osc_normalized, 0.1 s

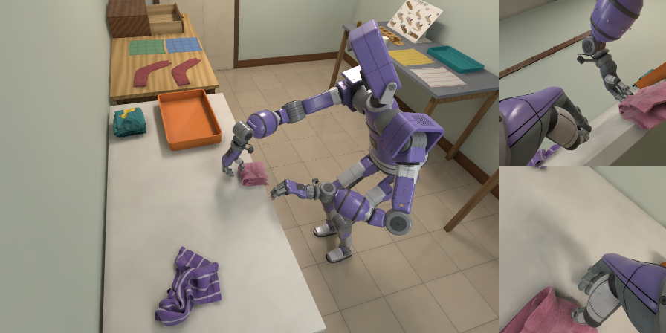R 680 -75 37, -36 -1 -93, 93 0 -36, 32, tips 15 24 124, 21 71 126, 4 70 125, -13 70 121. L 558 97 42, 75 -22 -62, -59 18 -79, 0, tips 14 -43 123, 22 -51 126, 4 -50 125, -13 -51 122. Base. Camera 940 838 1034, -23 -66 -71, -96 28 5

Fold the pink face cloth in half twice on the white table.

[0.014, -0.001, 0.018, -0.002, -0.042, -0.001, 0.34, 0.000, 0.000, 0.000, 0.000, 0.000, 0.000, 0.000, 0.000, 0.000, 0.000, 0.000, 0.000, 0.000, 0.000, 0.000, 0.000, 0.000, 0.000, 1.00, 0.000, 0.000, 0.000, 0.000, 0.000, 0.000, 0.000, 0.000, 0.000, 0.000, 0.000, 0.000, 0.000, 0.000, 0.000]
